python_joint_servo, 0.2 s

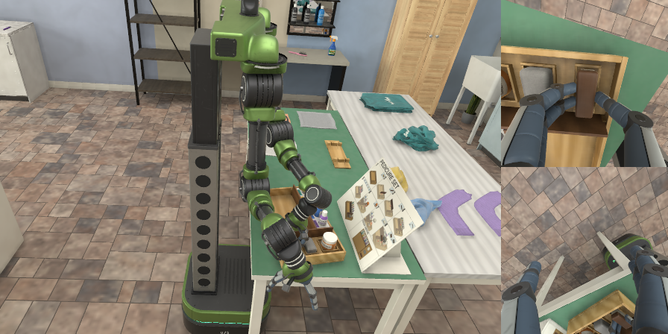R joints 80 0 111 31 -85 132, 208 -621 936, 0 0 -100, -88 47 0, 126, tips 0 -75 146, 12 74 147, -12 74 147. L joints -68 39 45 38 -92 78, 242 -354 883, 3 0 -100, -98 -19 -3, 23, tips 0 22 145, 12 -19 146, -12 -18 146. Torso joints 705. Base. Camera 10 -1308 1866, 4 83 -56, 100 -1 7
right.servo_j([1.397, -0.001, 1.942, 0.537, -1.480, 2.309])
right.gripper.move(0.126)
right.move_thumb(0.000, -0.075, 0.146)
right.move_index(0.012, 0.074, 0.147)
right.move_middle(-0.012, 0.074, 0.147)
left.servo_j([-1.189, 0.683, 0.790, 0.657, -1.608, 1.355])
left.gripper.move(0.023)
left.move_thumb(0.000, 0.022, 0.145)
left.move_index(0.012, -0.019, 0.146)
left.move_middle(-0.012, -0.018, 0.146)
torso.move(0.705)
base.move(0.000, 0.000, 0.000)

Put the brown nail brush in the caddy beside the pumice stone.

left.gripper.move(0.026)
left.move_thumb(0.000, 0.024, 0.145)
left.move_index(0.012, -0.021, 0.146)
left.move_middle(-0.012, -0.020, 0.146)
